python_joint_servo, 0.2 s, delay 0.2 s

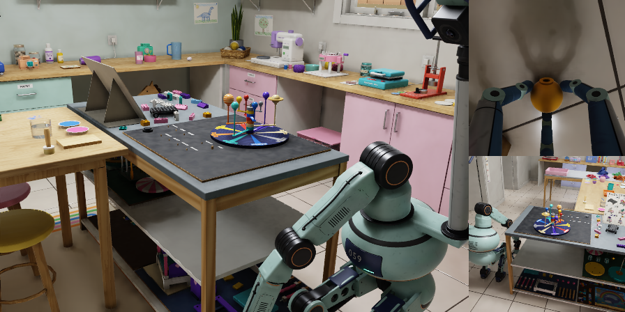R joints 17 113 36 12 25 -64, 346 -148 31, -11 5 -99, 81 59 -6, 50, tips 0 -33 147, 28 16 147, -29 17 147. Torso joints 8. Base. Camera 1121 776 1331, -55 -76 -34, -81 58 2
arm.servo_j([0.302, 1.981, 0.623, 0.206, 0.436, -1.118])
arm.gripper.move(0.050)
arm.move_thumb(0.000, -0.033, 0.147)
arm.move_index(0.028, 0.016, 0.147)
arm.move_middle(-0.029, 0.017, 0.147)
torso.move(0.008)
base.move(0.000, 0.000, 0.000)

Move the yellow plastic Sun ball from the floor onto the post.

arm.servo_j([0.303, 1.959, 0.663, 0.214, 0.419, -1.127])
arm.gripper.move(0.034)
arm.move_thumb(0.000, -0.022, 0.143)
arm.move_index(0.014, 0.009, 0.141)
arm.move_middle(-0.017, 0.010, 0.142)
